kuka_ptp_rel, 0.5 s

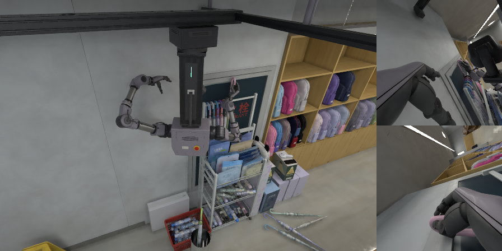R joints 42 32 122 143 47 -6, 552 -382 1834, 46 15 87, 36 -93 -3, 8, tips 15 35 123, 22 59 126, 5 58 125, -11 52 122, -29 53 110. L joints 49 137 108 -1 59 164, 202 213 1924, 34 -47 -81, -69 46 -55, 96, tips 15 12 123, 26 -105 124, 5 -106 125, -16 -106 122, -40 -102 103. Torso joints 790. Base. Camera -1347 -57 2579, 84 5 -55, 6 -100 1

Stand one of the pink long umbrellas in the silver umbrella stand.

R: PTP_REL {A1 18.23, A2 -11.00, A3 -6.98, A4 -3.44, A5 2.61, A6 -20.75}
R: GRIP(0.0)
